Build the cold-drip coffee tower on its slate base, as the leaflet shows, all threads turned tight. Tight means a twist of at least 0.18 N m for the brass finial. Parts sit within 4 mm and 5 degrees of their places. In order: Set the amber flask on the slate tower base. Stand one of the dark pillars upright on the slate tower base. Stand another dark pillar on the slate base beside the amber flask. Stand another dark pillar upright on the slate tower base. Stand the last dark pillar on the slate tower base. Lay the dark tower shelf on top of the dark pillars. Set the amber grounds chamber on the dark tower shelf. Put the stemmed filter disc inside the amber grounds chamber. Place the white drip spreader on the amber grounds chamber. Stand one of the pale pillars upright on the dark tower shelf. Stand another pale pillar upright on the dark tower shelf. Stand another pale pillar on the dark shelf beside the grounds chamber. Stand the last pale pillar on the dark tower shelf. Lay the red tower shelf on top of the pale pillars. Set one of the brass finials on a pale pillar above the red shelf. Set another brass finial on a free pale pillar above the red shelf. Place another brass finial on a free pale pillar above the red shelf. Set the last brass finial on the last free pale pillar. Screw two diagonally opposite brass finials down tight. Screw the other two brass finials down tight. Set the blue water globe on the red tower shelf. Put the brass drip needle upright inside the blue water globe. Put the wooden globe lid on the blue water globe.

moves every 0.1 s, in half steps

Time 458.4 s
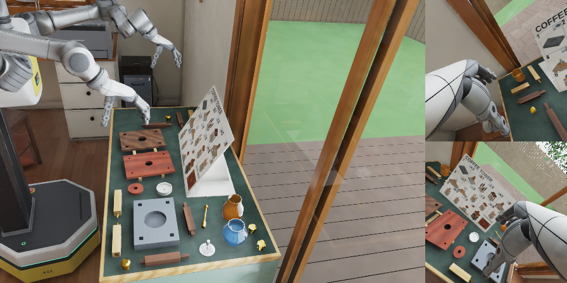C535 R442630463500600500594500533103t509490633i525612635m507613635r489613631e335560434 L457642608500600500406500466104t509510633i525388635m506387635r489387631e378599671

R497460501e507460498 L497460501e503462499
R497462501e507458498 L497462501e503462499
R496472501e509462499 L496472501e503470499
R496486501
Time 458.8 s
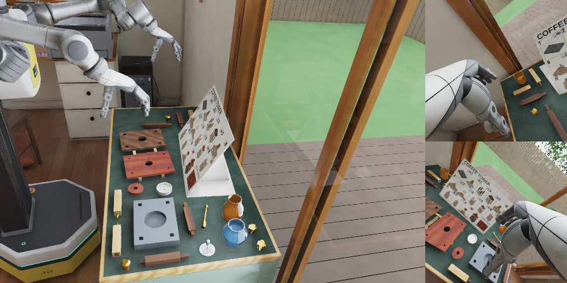C535 R442623463500600500594500533103t509490633i525612635m507613635r489613631e335551434 L457635608500600500406500466104t509510633i525388635m506387635r489387631e378591671

hold
hold
hold
L497496503
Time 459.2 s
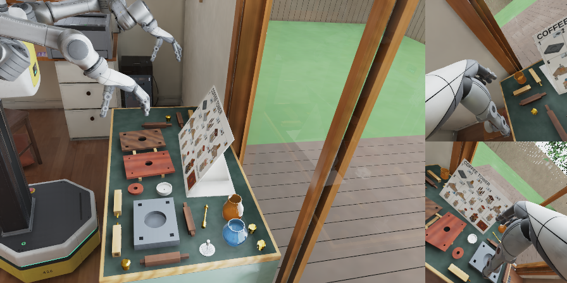C535 R442623463499600500594500533103t509490633i525612635m507613635r489613631e335551435 L457635608500600500406500466104t509510633i525388635m506387635r489387631e378591671

hold
Lr500504501
Lr499525499
Li501500500r499561478
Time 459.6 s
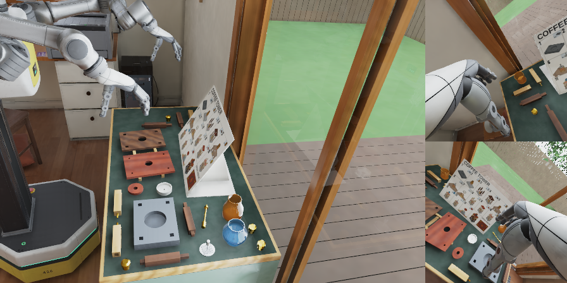C535 R442623463500600500594500533103t509490633i525612635m507613635r489613631e335551435 L457635608500600500406500466104t509510633i525388635m506387635r488396632e378591671

Lr500562450
Lr502537445
Lr502509464
hold
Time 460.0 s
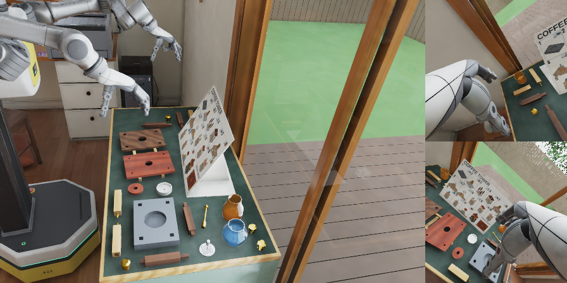C535 R442623463500600500594500533103t509490633i525612635m507613635r489613631e335551435 L457635608500600500406500466104t509510633i526388635m506387635r489457575e378591671

Lr500500496
hold
Rr500496501
Rr499475498
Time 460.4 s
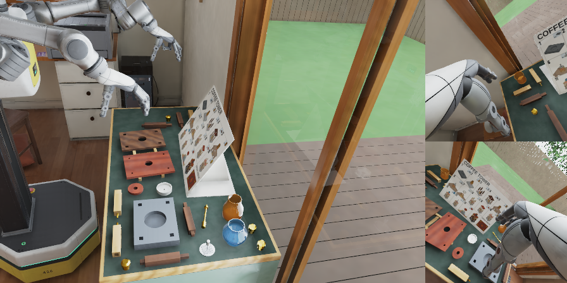C535 R442623463500600500594500533103t509490633i525612635m507613635r489610632e335551435 L457635608500600500406500466104t509510633i526388635m506387635r489457572e378591671

Ri501500500r499439478
Rr500438450
Rr502463445
hold
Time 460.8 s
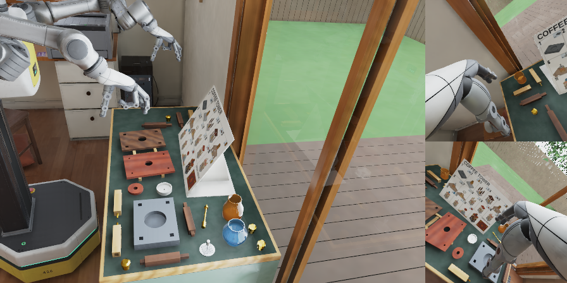C535 R442623463500600500594500533103t509490633i526612635m507613635r489543579e335551435 L457635608500600500406500466104t509510633i526388635m506387635r489457572e378591671

Rr501501488
Rr501500496
Rr500500498
B500496499
B501489498
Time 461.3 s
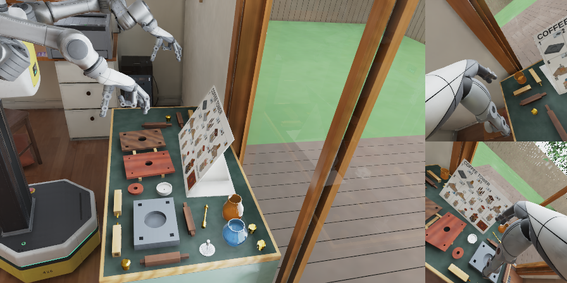C535 R442623463500600500594500533103t509490633i526612635m507613635r489544571e335551434 L457635608500600500406500466104t509510633i526388635m506387635r489457572e379591671

B502482498
B502475497
B503468496
B503462495
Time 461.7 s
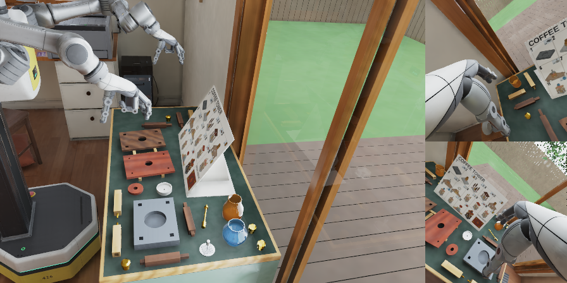C535 R445623452500600500595500532103t509490633i526612635m507613635r489544571e338551425 L462635597500600500406500467104t509510633i526388635m506387635r489457572e384591661

B504457494
B504452493
B504447492
B504443492
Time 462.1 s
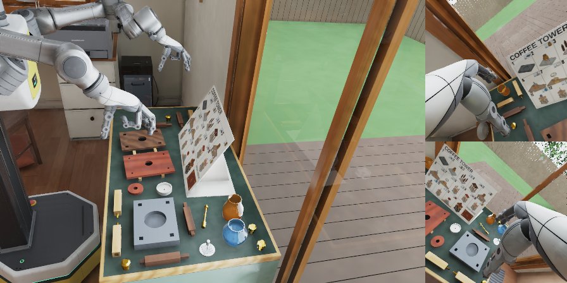C535 R451623431500600500595500531103t509490633i526612635m507613635r489544571e343551406 L471635576500600500405500469104t509510633i526388635m506387635r489457572e394591641

B505440491
B505436491
B505434490
B505433491
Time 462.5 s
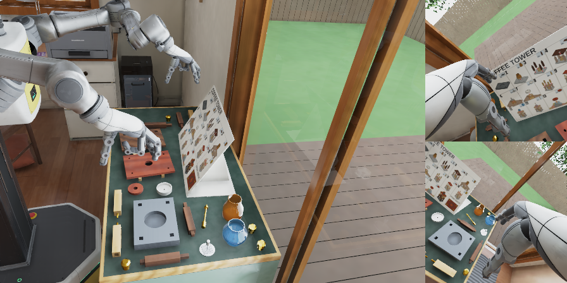C535 R458623403500600500596500528103t509490633i526612635m507613635r489544571e350551381 L482635547500600500404500472104t509510633i526388635m506387635r489457572e407591614

B506432490
B506431490
B505432490
B505434491
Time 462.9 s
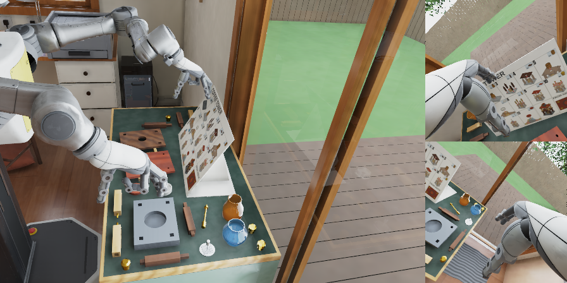C535 R465623372500600500597500525103t509490633i526612635m507613635r489544571e356551353 L493635515500600500403500474104t509510633i526388635m506387635r489457572e420591585

B505437491
B505439491
B505442492
B505446493
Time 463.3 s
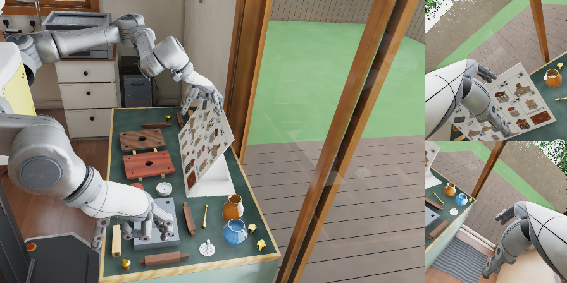C535 R471623344500600500597500523103t509490633i526612635m507613635r489544571e362551328 L502635487500600500403500477104t509510633i526388635m506387635r489457572e431591559

B504451493
B503456493
B503463494
B503469496
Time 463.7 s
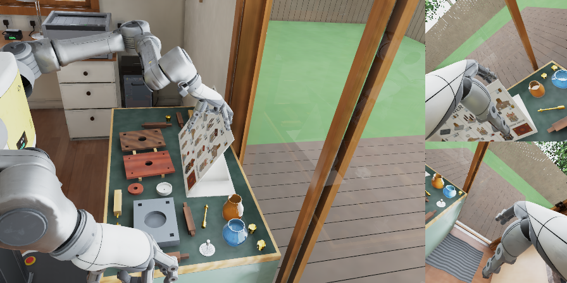C535 R475623324500600500598500521103t509490633i526612635m507613635r489544571e365551310 L509635465500600500402500479104t509510633i526388635m506387635r489457572e438591539

B502475497
B501481498
B501488498
hold
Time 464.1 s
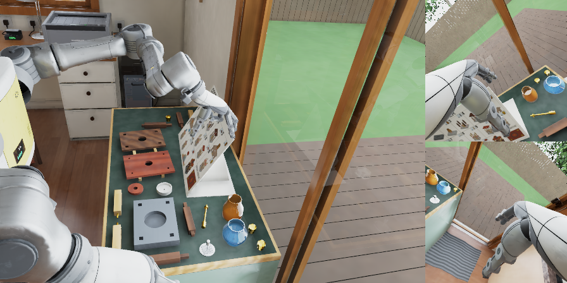C535 R476623315500600500598500520103t509490633i526612635m507613635r489544571e366551302 L511635456500600500402500479104t509510633i526388635m506387635r489457572e441591530

hold
hold
hold
hold
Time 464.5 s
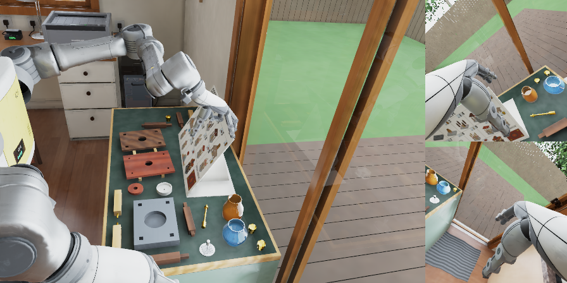C535 R476623315500600500598500520103t509490633i526612635m507613635r489544571e366551301 L511635457500600500402500479104t509510633i526388635m506387635r489457572e442591530

R498500498
hold
hold
hold
